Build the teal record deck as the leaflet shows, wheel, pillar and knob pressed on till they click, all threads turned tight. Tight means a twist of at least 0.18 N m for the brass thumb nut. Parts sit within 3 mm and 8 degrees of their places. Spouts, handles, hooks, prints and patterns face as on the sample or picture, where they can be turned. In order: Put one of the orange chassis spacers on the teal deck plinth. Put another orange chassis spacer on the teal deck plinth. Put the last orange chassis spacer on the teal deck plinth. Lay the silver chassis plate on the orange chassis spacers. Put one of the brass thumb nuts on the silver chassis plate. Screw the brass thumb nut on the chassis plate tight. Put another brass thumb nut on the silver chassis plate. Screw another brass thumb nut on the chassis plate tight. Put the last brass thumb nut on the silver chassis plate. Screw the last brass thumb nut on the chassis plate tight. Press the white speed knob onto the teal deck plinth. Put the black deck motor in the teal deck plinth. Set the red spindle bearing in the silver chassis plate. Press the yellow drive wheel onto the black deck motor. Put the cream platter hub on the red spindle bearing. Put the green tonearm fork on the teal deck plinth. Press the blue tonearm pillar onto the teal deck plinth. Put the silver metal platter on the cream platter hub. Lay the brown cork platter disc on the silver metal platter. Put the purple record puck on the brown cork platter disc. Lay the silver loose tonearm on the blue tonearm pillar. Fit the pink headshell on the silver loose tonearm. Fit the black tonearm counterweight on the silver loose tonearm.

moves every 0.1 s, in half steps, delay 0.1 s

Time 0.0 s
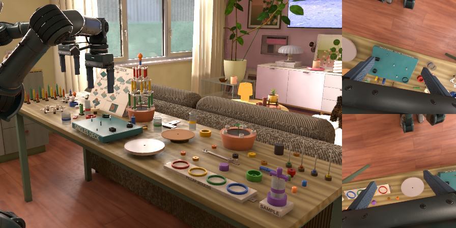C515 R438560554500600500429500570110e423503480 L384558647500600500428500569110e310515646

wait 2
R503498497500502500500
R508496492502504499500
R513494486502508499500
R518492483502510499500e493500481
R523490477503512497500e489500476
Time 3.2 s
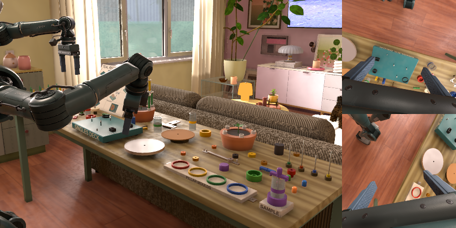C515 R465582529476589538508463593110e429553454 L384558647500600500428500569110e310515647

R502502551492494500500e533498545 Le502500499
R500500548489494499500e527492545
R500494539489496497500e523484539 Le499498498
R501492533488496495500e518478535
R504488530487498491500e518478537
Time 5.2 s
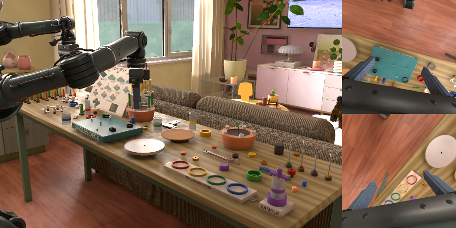C515 R471571547500600500494500600110e440531480 L384558647500600500428500569110e310515646

R500500500
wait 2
B502499500
B506495500
B512490499
B518485499
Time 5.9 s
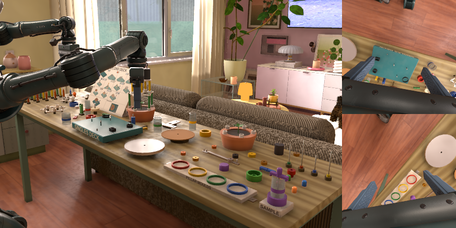C515 R473570547500600500494500600110e443531481 L386558647500600500428500569110e314515647

B523482498
B527478498
B532474498
B536471498
B539469497
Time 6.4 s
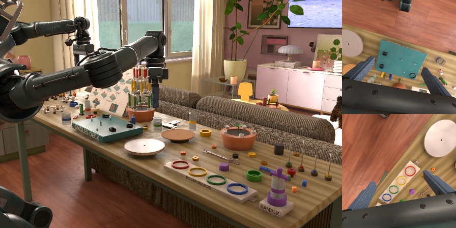C515 R492570548500600500494500600110e463531482 L406558649500600500428500570110e335515649

B541467497
B543465497
B545463498
B545463497
B545464497
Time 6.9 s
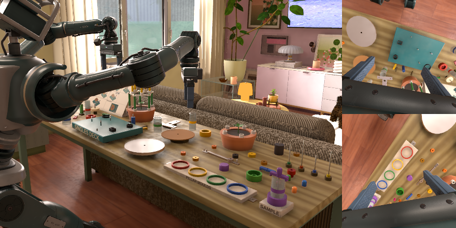C515 R523571550500600500495500600110e494532484 L438558652500600500429500571110e367515653

B544464497
B543465497
B541467497
B538470498
B534472498
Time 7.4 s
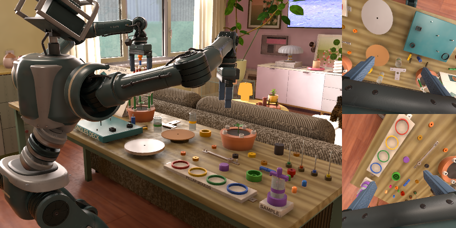C515 R554571551500600500497500600110e523531486 L470559654500600500430500571110e399515656

B530475498
B526479498
B521483499
B516487499
B510492499
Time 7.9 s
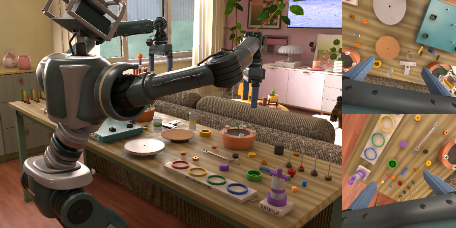C515 R573571552500600500497500600110e540532487 L490559655500600500430500572110e417515657

B505496500
hold
hold
hold
hold
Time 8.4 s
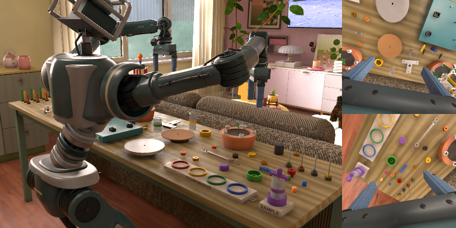C515 R575571552500600500497500600110e542531487 L492558655500600500430500572110e418515657

hold
R500506500e500506500 L500506500e500506500
R500522500e500522500 L500522500e500522500
R500538500e500536500 L500538500e500536500
R500542500e500542500 L500542500e500542500
R500536500e500540500 L500536500e500540500
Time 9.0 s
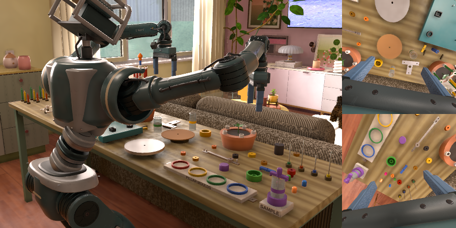C515 R575577552500600500497500600110e542538487 L492565655500600500430500572110e418522657

R500524500e500526500 L500524500e500526500
Le500510500
hold
hold
hold
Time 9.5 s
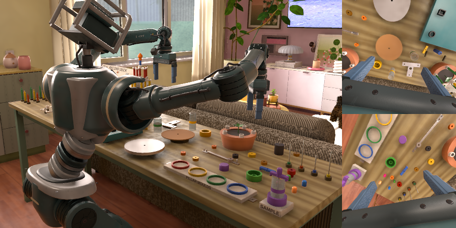C515 R575581552500600500497500600110e542542487 L492569655500600500430500572110e418525657

R511520493500500500460 L506518484500500500460
R525542485500498500460 L513536465500500500460
R537562477500496500460 L521552449500500500460
R544576471500496500460 L524564435500498500460
R549586468498494501460 L526574427500498500460
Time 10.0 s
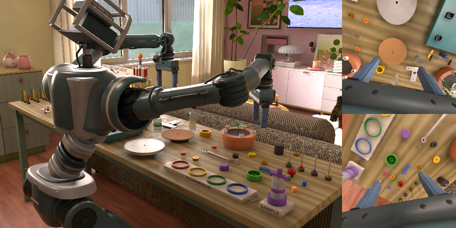C515 R582594548500600500495500600079e542547485 L496580645500600500430500571081e423528657

R555592466498492501463 L529578424498500501461e545516484
R555596466500492500500 L531580423498500501500
R555594466500494500500e507520511 L530580421
R550588470500494500500 L530578419500498500500
R539578477 L530580421
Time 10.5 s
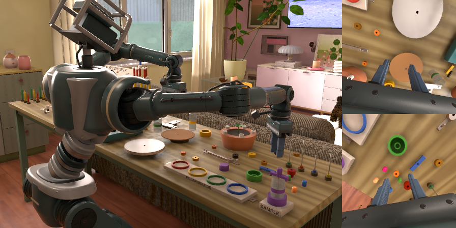C515 R597619539499600499488501599042e544554487 L504602623499600500429499571042e437534651

R524566483499498498500 L530580421
R512550492499498498500 L529578424
R505528496 L525574431
L522572442
L514562461
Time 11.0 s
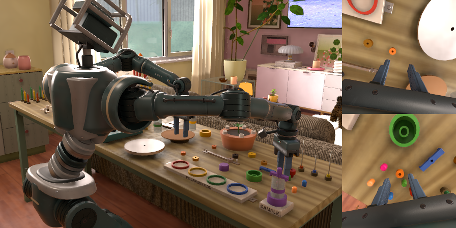C515 R601631536499600498487501599042e546558489 L512623603499600500429499571042e452545641

L507548479499498498500
L502528493
hold
hold
hold
hold
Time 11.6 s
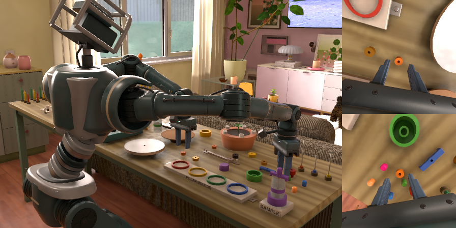C515 R601631536499600499487501599042e546558489 L513630601500600500429500570042e454549639

R497514503500498500500 L502514501e505502495
R495528504 L502528501
R496532501 L502532499
R498528501 L500528500
R500520500 L500522500
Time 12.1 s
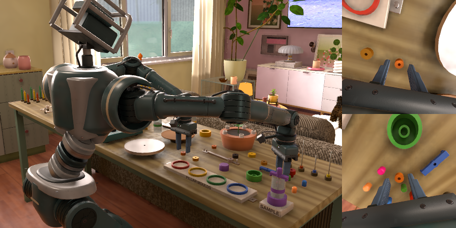C515 R600637536499600498486501599042e546560490 L513636601499600500429500570042e456552638

R500514500 L500516500
R500508500 L500508500
hold
hold
R500500500500500500472 L500500500500500500471
hold
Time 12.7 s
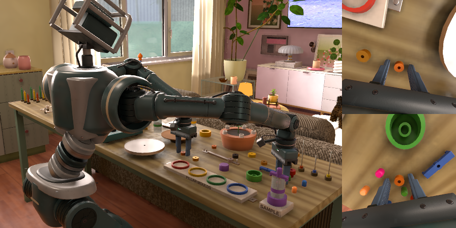C515 R600639536499600499486501599042e546561491 L513638601500600500429500570042e456553638

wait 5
R500500500500500500490 L500500500500500500490
hold
hold
hold
hold
R491474505 L493474504
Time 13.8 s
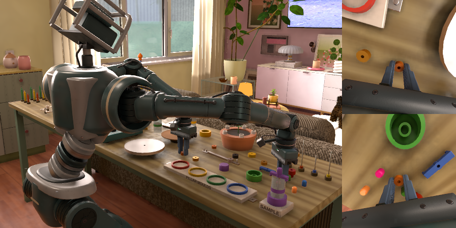C515 R600639536499600499486501599020e546561491 L513638601500600500429500570021e456553638

R479448508 L482448509
R453432517500500500500 L458432520500498500500
R427430528 L433428529499496502500
R409428533 L415426538499494502500
R400430535e486478473 L408428542501494502500e414438550
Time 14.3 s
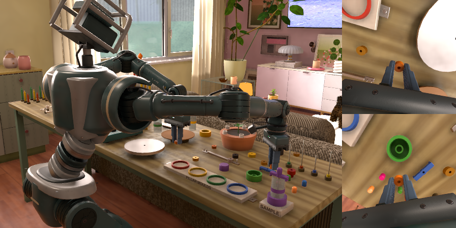C515 R588623541500600499486501599020e543556482 L502623606500600500427500569021e443540649

R396436537 L409432539501496502500e412444543
R392442538 L416438535501496502500e413456538
R389450541 L433450529e427470528
R385462542 L452464521501498502500e445482519
R381476543 L475482513e472492510
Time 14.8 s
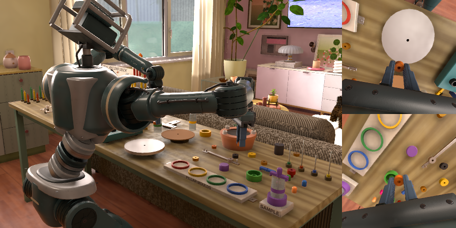C515 R558607552500600498486502599020e541550480 L480606615500600500425500566021e422529658

R379488543 Le490496503
R385496542
R395500539
R411502532501500502500
R434500524
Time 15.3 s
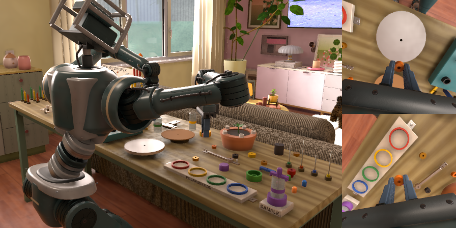C515 R528605563500600498486502599020e544544492 L478605616499600500425499566021e421529658

R464500512
hold
hold
hold
hold
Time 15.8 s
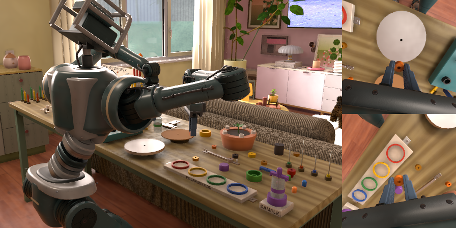C515 R521605565500600499486501599020e544543494 L479605616499600500425499566021e421529658

B500502500
B500505500
B501508500
B501511500
L500500500 B502514500
B502518500
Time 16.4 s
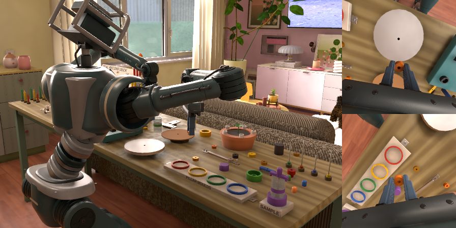C515 R519605568500600499486501599020e541543498 L476605619499600500425499566021e418529662

B502521500
B503523500
B503525499
B503528499
B503530500
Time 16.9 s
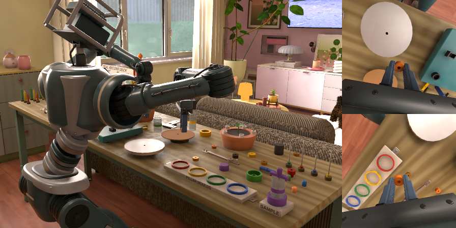C515 R511605578500600499486501599020e533543509 L469605629499600500425499566021e410529673

B504532500
B504533500
B504535500
B504536499
B505537499
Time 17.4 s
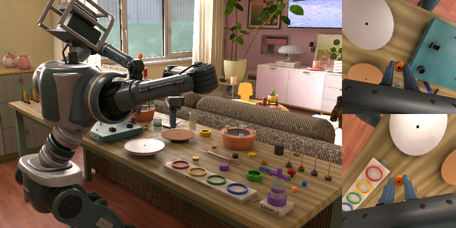C515 R500605593500600499486501599020e521543524 L457605644499600500425499566021e398529688

B505538500
B504538500
B504538500
R500500500 B504538499
B504538499
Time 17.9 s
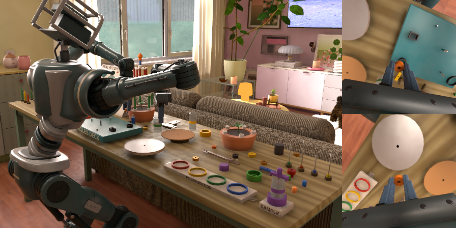C515 R487605610500600499486501599020e509543541 L444605661499600500425499566021e386529705

B504537500
B505536500
B505534500
B504533500
B503531500
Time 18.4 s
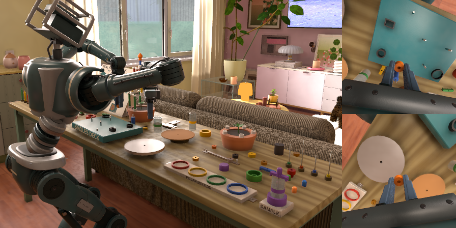C515 R475605627500600499486501599020e497543557 L432605678499600500425499566021e374529721

B503529499
B503526499
B503524500
B502522500
B502519500
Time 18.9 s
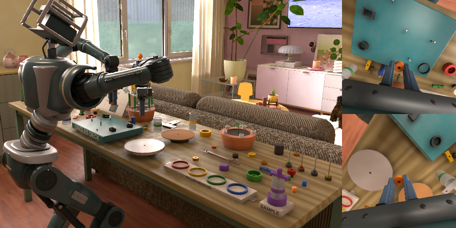C515 R466605638500600499486501599020e488543568 L423605689499600500425499566021e365529733

B502516500
B502513500
B501510500
B501506500
hold
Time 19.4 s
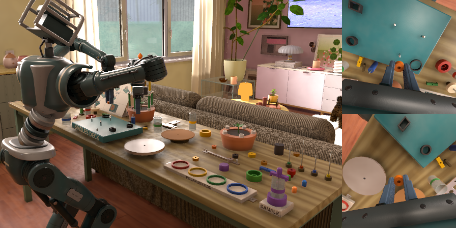C515 R461605644500600499486501599020e484543574 L419605696499600500425499566021e361529738

hold
hold
hold
hold
L501528502
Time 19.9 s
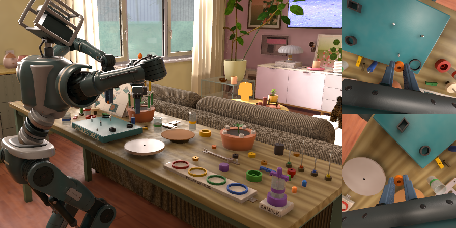C515 R461605645500600499486501599020e484543574 L419605696499600500425499566021e361529738

L501556504
L501566504
L502558501501500498500
L500534500
L500510500
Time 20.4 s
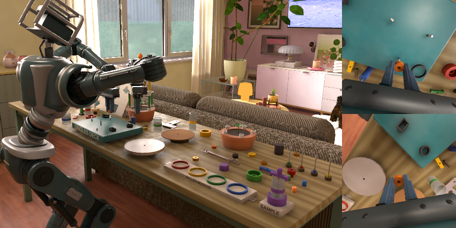C515 R461605645500600499486501599020e484543574 L419619696500600501425500566021e365535739

hold
hold
L500502500
L500506500
L500510500
L500510500500498500500
